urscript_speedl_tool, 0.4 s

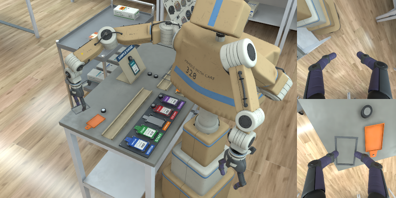R -378 1139 1231, 0 100 0, 63 0 -78, 41, tips 0 -29 146, 0 28 146. L 298 978 655, 0 100 0, 51 0 -86, 53, tips 0 35 146, 0 -35 147. Base. Camera 1204, 0 66 75, 100 0 0

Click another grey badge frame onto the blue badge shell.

speedl(in_tool([-0.001, 0.002, -0.004, 0.00, 0.00, 0.00]), a=5) # right
rq_move(203) # right
set_thumb([0.000, 0.000, 0.000]) # right
set_index([0.000, 0.000, 0.000]) # right
speedl(in_tool([0.000, 0.000, 0.000, 0.00, 0.00, 0.00]), a=5) # left
rq_move(147) # left
set_thumb([0.000, 0.000, 0.000]) # left
set_index([0.000, 0.000, 0.000]) # left
set_base([0.000, 0.000, 0.000])
